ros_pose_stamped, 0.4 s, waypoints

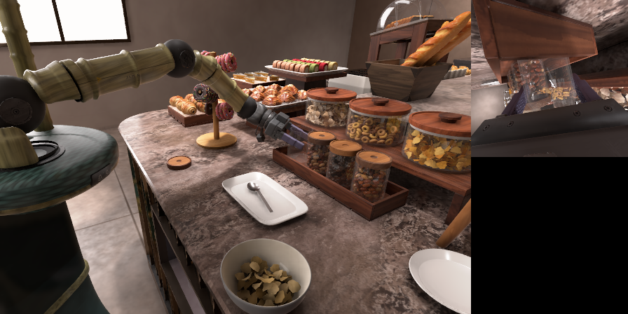R 592 524 82, 90 -12 -42, 13 99 0, 82. Camera 631 -408 438, -26 87 -41, 96 28 -1
pose: {position: {x: 0.5920, y: 0.5242, z: 0.0822}, orientation: {x: 0.057, y: 0.839, z: -0.036, w: 0.540}}
gripper: {position: 0.0815}

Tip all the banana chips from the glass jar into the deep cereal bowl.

pose: {position: {x: 0.5914, y: 0.5245, z: 0.0817}, orientation: {x: 0.055, y: 0.839, z: -0.035, w: 0.540}}
gripper: {position: 0.1068}
